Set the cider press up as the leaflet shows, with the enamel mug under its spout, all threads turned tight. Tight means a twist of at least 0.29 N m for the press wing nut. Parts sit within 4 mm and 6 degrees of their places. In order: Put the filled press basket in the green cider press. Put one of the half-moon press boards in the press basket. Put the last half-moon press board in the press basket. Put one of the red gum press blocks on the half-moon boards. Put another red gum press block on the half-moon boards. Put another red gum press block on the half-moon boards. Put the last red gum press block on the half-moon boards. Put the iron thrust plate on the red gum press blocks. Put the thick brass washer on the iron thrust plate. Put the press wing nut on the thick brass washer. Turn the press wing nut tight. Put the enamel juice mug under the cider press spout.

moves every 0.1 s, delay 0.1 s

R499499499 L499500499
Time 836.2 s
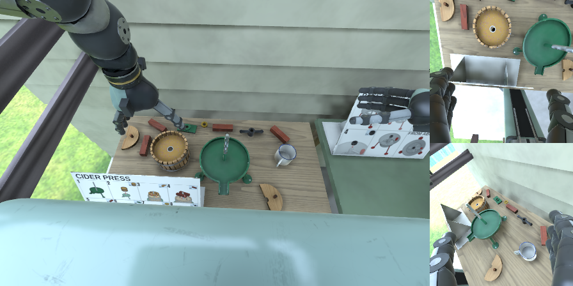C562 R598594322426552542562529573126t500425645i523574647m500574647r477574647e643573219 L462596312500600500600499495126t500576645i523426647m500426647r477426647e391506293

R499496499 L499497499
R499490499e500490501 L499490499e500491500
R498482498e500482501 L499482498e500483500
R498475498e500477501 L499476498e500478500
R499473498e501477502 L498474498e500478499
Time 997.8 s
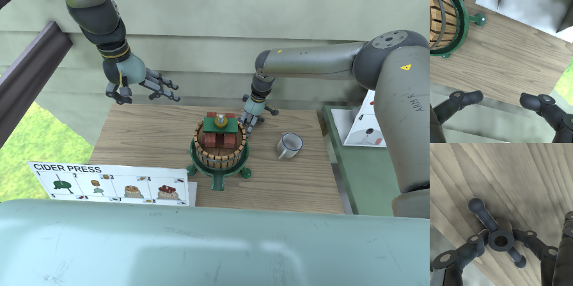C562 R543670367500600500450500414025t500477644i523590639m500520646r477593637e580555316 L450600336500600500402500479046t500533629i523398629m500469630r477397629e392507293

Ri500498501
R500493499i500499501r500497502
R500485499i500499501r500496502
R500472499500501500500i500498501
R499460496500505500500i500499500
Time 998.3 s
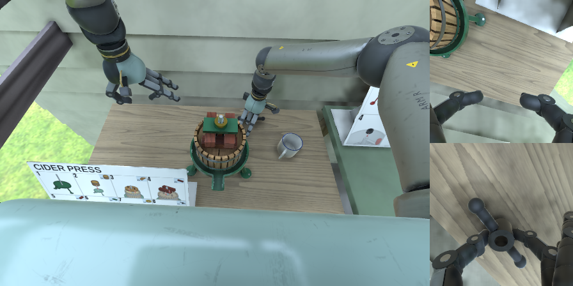C562 R543666367500600500449500414025t500478645i523589640m500520646r477586641e581553316 L450600336500600500402500479046t500533629i523398629m500469630r477397629e392507293

R497453495500510500500r500496502
R495453493500514500500
R495455492499517500500i500505497r500496502
R495457491499518500500
R495459492500518500500r500497501e504480496
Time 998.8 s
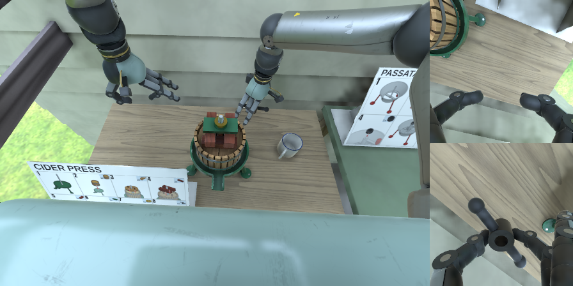C562 R541642364500600500431500428025t500478645i523585643m500520646r477581644e587540314 L450600336500600500402500479046t500533629i523398629m500469630r477397629e392507293

R494458492500518500500e501477496
R494457491499518500500r500497501e497472495
R494457491499518500500e495467493
R495459491499518500500e495468492
R495458492500518501500e495469491
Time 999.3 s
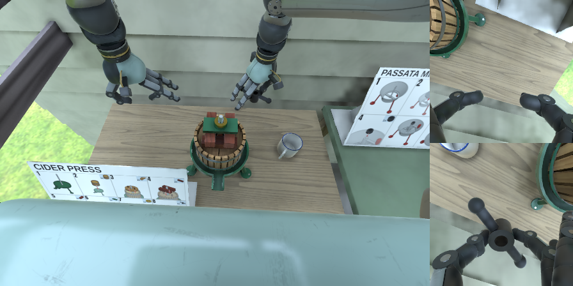C562 R538620360500600500410500456025t500478645i523588641m500520646r477578645e588526311 L450600336500600500402500479046t500533629i523398629m500469630r477397629e392507293

R495458492500518500500e493467489
R494457491499518500500e491468489
R493458490499518500500e491471488
R493461489500518500500e492473487
R490468486500518500500e492476488
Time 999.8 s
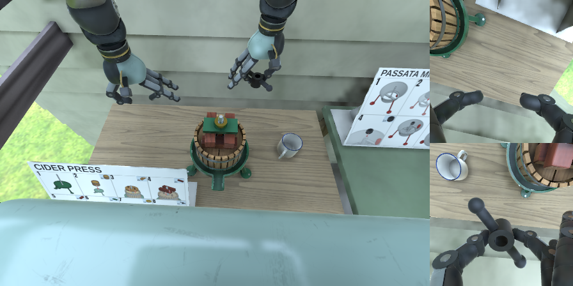C562 R535598356500600500401500489025t500478645i523588641m500520646r477578645e586508304 L450600336500600500402500479046t500533629i523398629m500469630r477397629e392507294

R486476481500518501500e492480490
R481485475499518501500e495489494
R478493470499518500500e496497499
R475497467500518500500e494497499
R474499466500518500500e492493497
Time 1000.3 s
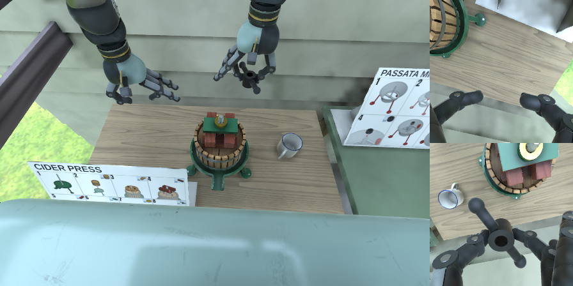C562 R525589344500600500403500524025t500478645i523588641m500520646r477578645e584500299 L450600336500600500402500479046t500533629i523398629m500469630r477397629e392507294

R475498467500517501500e491494499
R477498469499516501500e492498502
R481499474499514500500e492501503
R487499482500510500500e493502503
R493499489500506501500e497502502
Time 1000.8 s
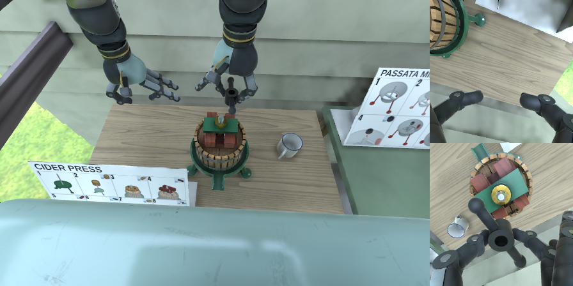C562 R512589329501600500414500550025t500478645i523588641m500520646r477578645e580497299 L450600336500600500402500479046t500533629i523398629m500469630r477397629e392507294

hold
hold
R501498498
hold
R499499496
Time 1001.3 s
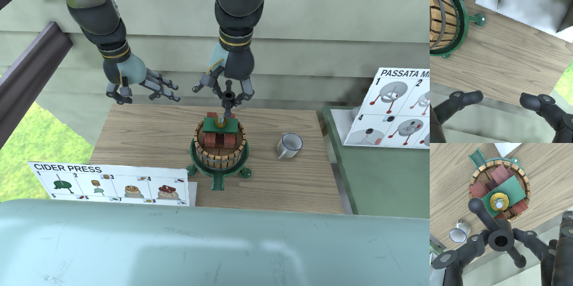C562 R511589327500600500416500554025t500478645i523588641m500520646r477578645e579498299 L450600336500600500402500479046t500533629i523398629m500469630r477397629e392507294

R496500490
R493501485
R491502483
R492503485
R496505490501500500500
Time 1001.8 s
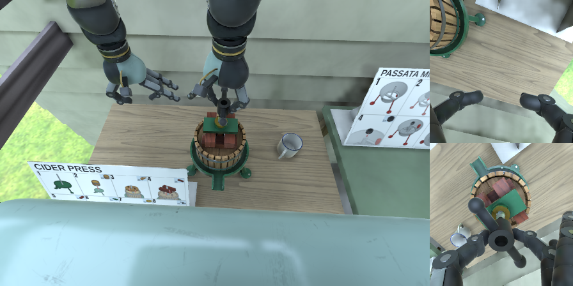C562 R507590321500600500415500553025t500478645i523588641m500520646r477578645e578498300 L450600336500600500402500479046t500533629i523398629m500469630r477397629e392507294

R499506495
R500505498500500501500
R501505499
R502505499
R501503499
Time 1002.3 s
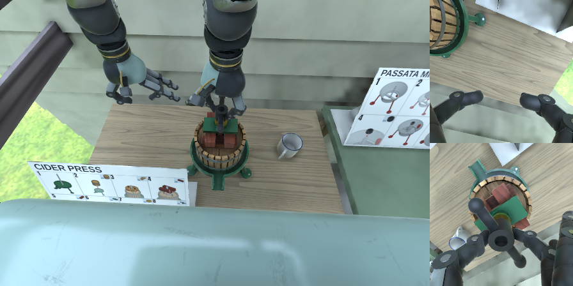C562 R507594320499600501415499553025t500478645i523588641m500520646r477578645e577500301 L450600336500600500402500479046t500533629i523398629m500469630r477397629e392507294

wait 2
R501500498t500516494m500479492
Rt500506498m500490497
Rt500499500m500499500
Rm500500499
Rt500499500m500500499
Rt500499500
Rt500497500m500502500
Rt500493500i500505497m500507500r500508496
